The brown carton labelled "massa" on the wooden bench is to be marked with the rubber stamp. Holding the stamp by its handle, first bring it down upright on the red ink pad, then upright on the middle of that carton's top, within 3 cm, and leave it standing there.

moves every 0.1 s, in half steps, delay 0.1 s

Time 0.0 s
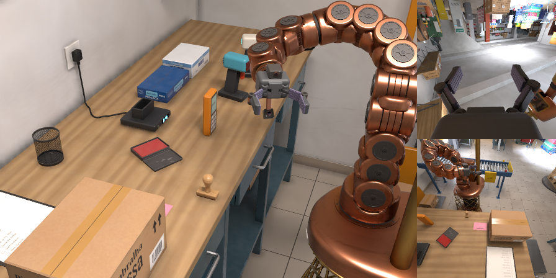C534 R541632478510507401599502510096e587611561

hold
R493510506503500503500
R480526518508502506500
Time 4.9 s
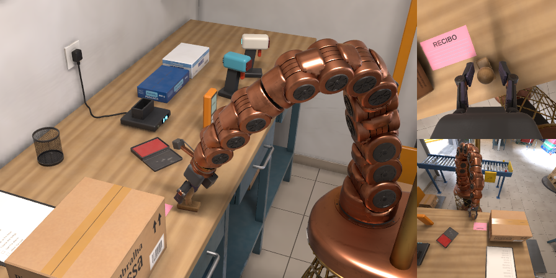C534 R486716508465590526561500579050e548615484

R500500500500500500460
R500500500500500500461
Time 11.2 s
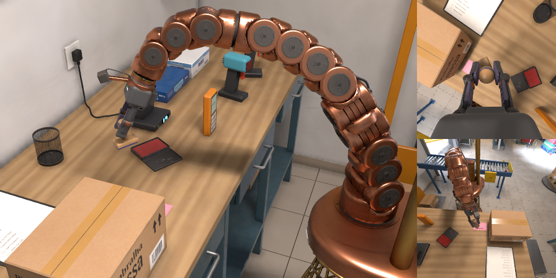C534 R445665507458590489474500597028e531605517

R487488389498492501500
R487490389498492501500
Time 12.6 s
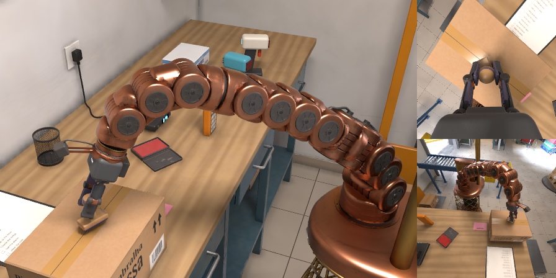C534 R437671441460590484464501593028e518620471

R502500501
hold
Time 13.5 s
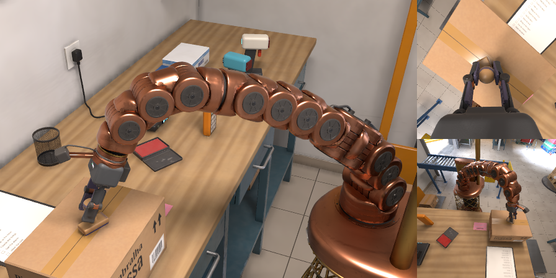C534 R437673441460590483464501593028e519620471

R500514500
R500500500
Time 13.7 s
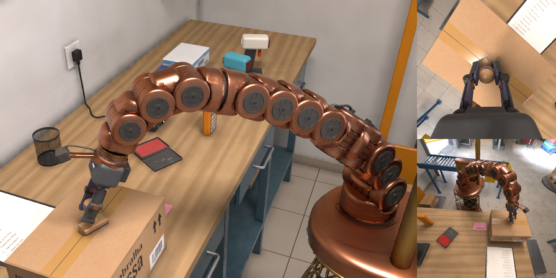C534 R437674441459590483464501593029e519619471

hold
hold
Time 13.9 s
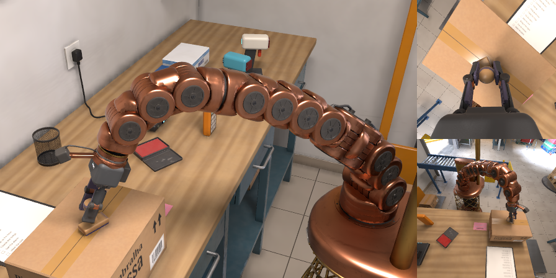C534 R437673441460590484464501593028e519619471

hold
hold
hold
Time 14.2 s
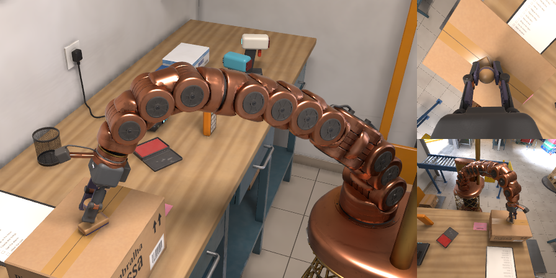C534 R437674441460590483464501593028e519619471

R500500500500500500523
hold
hold
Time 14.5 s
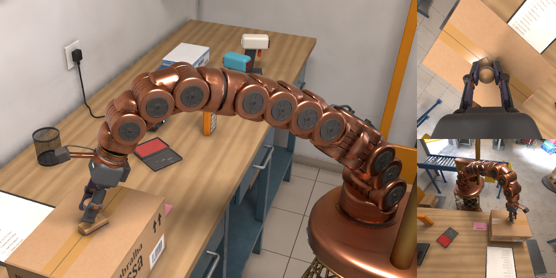C534 R437674441460590484464501593029e519619471

R501500502
hold
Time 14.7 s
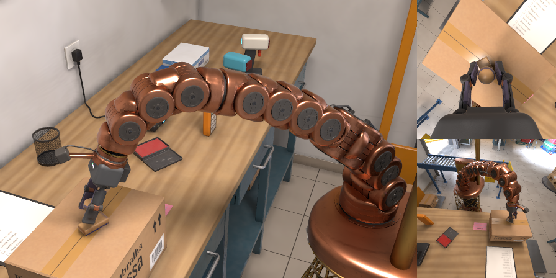C534 R437674441460590484464501593041e519619471

hold
R501494502500500500540
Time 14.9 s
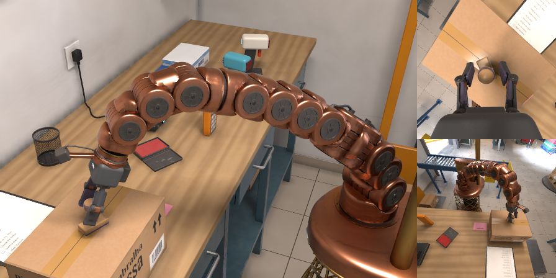C534 R437674441460590483464501593052e519619471

R507480504500500500540
R514462506500500500540
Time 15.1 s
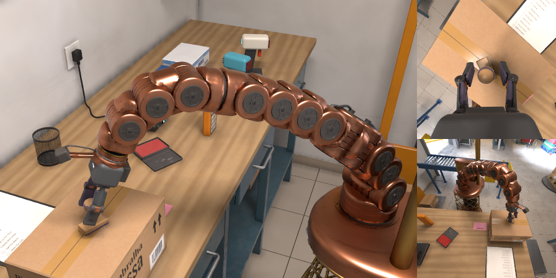C534 R437673441460590484464501593052e519619471

R522442510500500500539
R524432511
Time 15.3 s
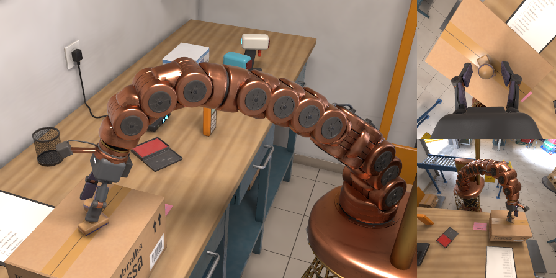C534 R439670442460590483464501593064e520617472

R526426511
R526430509
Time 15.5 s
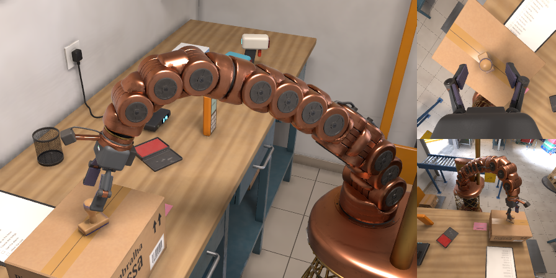C534 R441662443459590483464501593081e523613473

R523436508
R519444507
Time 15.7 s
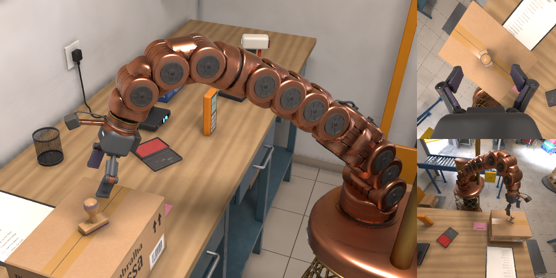C534 R444655444459590483464501593096e524611473

R516456506
R511466503
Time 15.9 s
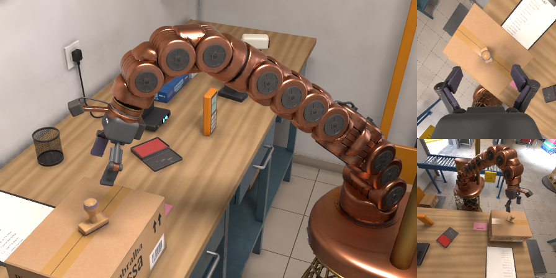C534 R446648445459590483464501593096e525609473

R507486502
hold
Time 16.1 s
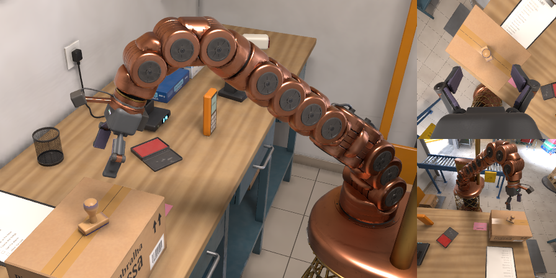C534 R448644445459590483464501593096e525609473

hold
hold
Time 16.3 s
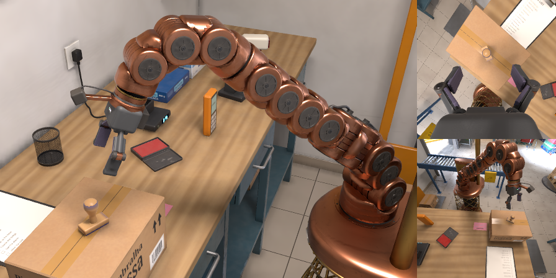C534 R448644445459590483464501593096e524610473

hold
hold
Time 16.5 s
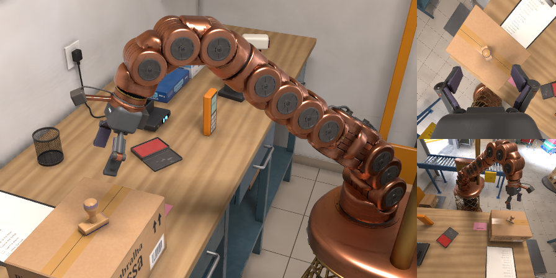C534 R448644445460590484464501593096e524610473

hold
hold
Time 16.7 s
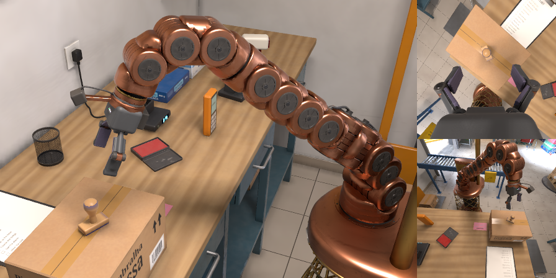C534 R448644445460590484464501593096e524610473

hold
hold
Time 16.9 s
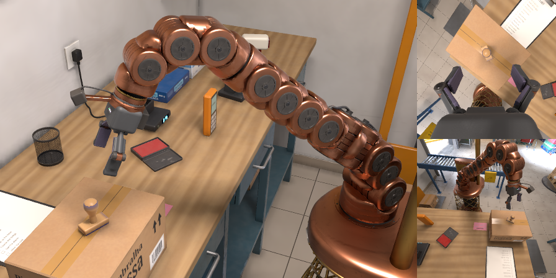C534 R448644445460590484464501593096e524610473

hold
hold
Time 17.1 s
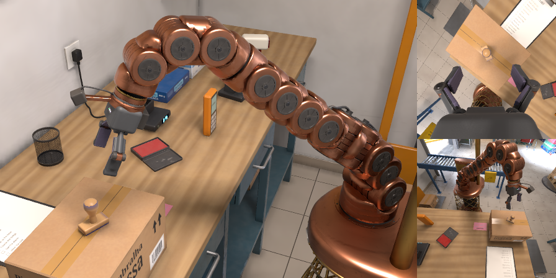C534 R448644445460590484464501593096e524610473

done
